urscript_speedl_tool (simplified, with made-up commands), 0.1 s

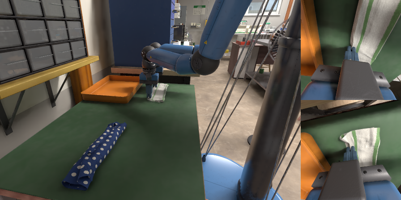R 28 355 1028, 0 100 0, 98 0 -20, 2. L -8 355 858, 0 100 0, 98 1 -20, 3. Base. Camera 1129, 0 41 91, 100 1 0

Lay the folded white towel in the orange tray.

right: speedl(in_tool([-0.003, 0.010, 0.000, 0.00, 0.00, 0.00]), a=5)
right: rq_move(245)
left: speedl(in_tool([-0.003, 0.012, 0.000, 0.00, 0.00, 0.00]), a=5)
left: rq_move(241)
set_base([0.000, 0.000, 0.00])
